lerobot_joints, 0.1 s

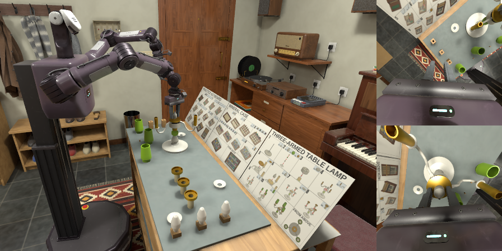R joints 116 -10 -132 61 -60 44 -142, 574 28 220, -1 -1 -100, -82 -58 1, 35. L joints 146 53 -136 89 -80 31 87, 529 362 370, 17 -11 -98, -53 -85 0, 23. Torso joints 758. Base. Camera 450 -1202 714, 15 90 -41, 99 -16 1
{"right_j1.pos": 115.6, "right_j2.pos": -9.6, "right_j3.pos": -131.8, "right_j4.pos": 61.1, "right_j5.pos": -59.8, "right_j6.pos": 43.5, "right_j7.pos": -142.1, "right_grip.pos": 32, "left_j1.pos": 145.8, "left_j2.pos": 53.1, "left_j3.pos": -136.0, "left_j4.pos": 89.2, "left_j5.pos": -80.0, "left_j6.pos": 31.1, "left_j7.pos": 87.3, "left_grip.pos": 20, "t1.pos": 757.8, "forward.pos": 0.0, "left.pos": 0.0, "turn_left.pos": 0.0}

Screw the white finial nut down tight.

{"right_j1.pos": 115.6, "right_j2.pos": -9.6, "right_j3.pos": -131.8, "right_j4.pos": 61.1, "right_j5.pos": -59.8, "right_j6.pos": 43.5, "right_j7.pos": -142.0, "right_grip.pos": 0, "left_j1.pos": 145.8, "left_j2.pos": 53.1, "left_j3.pos": -136.0, "left_j4.pos": 89.2, "left_j5.pos": -80.0, "left_j6.pos": 31.1, "left_j7.pos": 87.3, "left_grip.pos": 20, "t1.pos": 757.8, "forward.pos": 0.0, "left.pos": 0.0, "turn_left.pos": 0.0}
